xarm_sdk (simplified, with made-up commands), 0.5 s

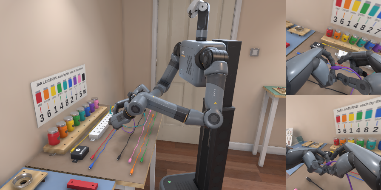R 542 116 148, 22 69 -68, 97 -22 9, 13, tips 24 26 124, 25 67 125, 6 44 75, -13 40 67. L 552 140 124, -8 -70 -71, -95 -15 26, 0, tips 16 -34 107, 25 -55 109, 6 -45 63, -14 -42 56. Base. Camera 597 1139 617, -17 -93 -31, -98 17 1
right.set_servo_cartesian([542.3, 116.0, 148.2, 172.3, -46.3, 82.9])
right.set_gripper_position(116)
right.move_thumb(23.6, 25.8, 124.2)
right.move_index(25.3, 66.7, 124.9)
right.move_middle(5.6, 44.0, 74.6)
right.move_ring(-13.1, 40.3, 66.5)
left.set_servo_cartesian([551.9, 140.2, 124.2, 159.9, -40.8, -67.4])
left.set_gripper_position(0)
left.move_thumb(15.5, -34.4, 106.8)
left.move_index(24.7, -55.2, 108.6)
left.move_middle(5.6, -44.7, 63.3)
left.move_ring(-13.5, -42.4, 56.5)
base.move(0.0, 0.0, 0.0)

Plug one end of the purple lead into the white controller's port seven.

right.set_servo_cartesian([542.3, 116.3, 148.0, 172.3, -46.3, 82.9])
right.set_gripper_position(0)
right.move_thumb(23.5, 36.8, 122.2)
right.move_index(24.3, 60.7, 122.9)
right.move_middle(5.6, 43.9, 74.6)
right.move_ring(-13.1, 40.3, 66.4)
left.set_servo_cartesian([551.8, 139.7, 124.4, 159.8, -40.8, -67.4])
left.move_thumb(19.5, -41.4, 103.8)
left.move_index(23.7, -48.3, 104.5)
left.move_middle(5.6, -44.7, 63.2)
left.move_ring(-13.4, -42.5, 56.4)
base.move(0.1, 0.0, 0.0)
